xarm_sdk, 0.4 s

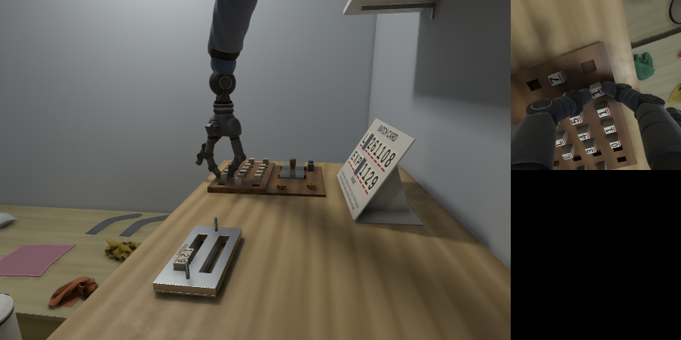R 634 -572 847, 0 1 -100, 34 94 1, 63, tips 0 -17 176, 15 17 178, -15 118 160. Base. Camera -299 -848 1122, 94 18 -27, 19 -98 -1
arm.set_servo_cartesian([633.9, -572.2, 847.3, 179.7, -0.1, 160.2])
arm.set_gripper_position(350)
arm.move_thumb(0.0, -17.4, 176.1)
arm.move_index(15.2, 17.5, 177.9)
arm.move_middle(-15.2, 118.3, 160.3)
base.move(0.0, 0.0, 0.0)

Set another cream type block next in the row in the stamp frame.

arm.set_servo_cartesian([601.9, -576.9, 892.7, 179.7, -0.1, 160.2])
arm.set_gripper_position(269)
arm.move_thumb(0.0, -12.5, 174.7)
arm.move_index(15.2, 10.0, 175.3)
arm.move_middle(-15.2, 118.5, 160.1)
